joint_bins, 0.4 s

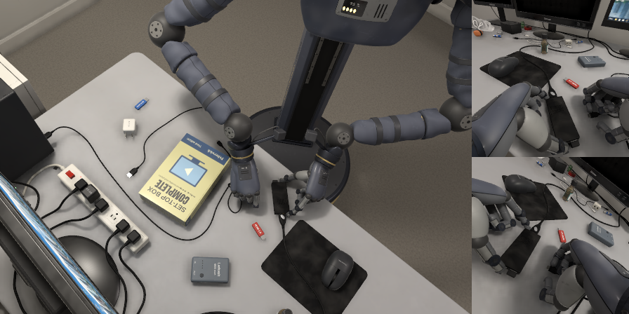R joints 14 48 -54 108 19 -43 53, 424 -167 0, -7 20 -98, 98 20 -3, 11, tips 18 28 107, 18 66 108, 6 43 74, -10 40 66, -22 39 59. L joints 25 20 -81 96 -21 -53 124, 427 -77 13, 16 -62 -77, -97 -25 -1, 61, tips 16 5 124, 15 -97 125, 7 -45 63, -10 -43 56, -22 -42 51. Torso joints 740. Base. Camera 880 -230 1028, -48 0 -88, -14 99 7

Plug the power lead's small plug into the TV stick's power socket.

117 129 134 150 90 104 139 30 128 128 128 128 128 128 128 128 128 128 128 128 128 128 128 128 128 128 128 128 128 128 123 128 128 128 128 128 128 128 128 128 128 128 128 128 128 128 128 128 128 128
